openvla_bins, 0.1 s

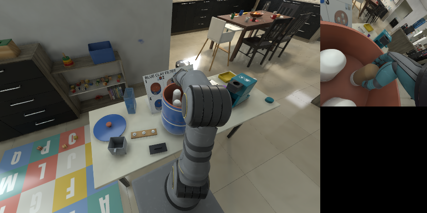R 180 -47 739, -1 67 74, 88 -35 33, 51, tips 13 7 105, 18 71 105, 4 71 105. Base. Head -25 48. Camera 779, 0 -67 -74

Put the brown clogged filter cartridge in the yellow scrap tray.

128 128 128 128 156 159 162 128 128 128 128 128 128 128 128 128 128 128 128 128 128
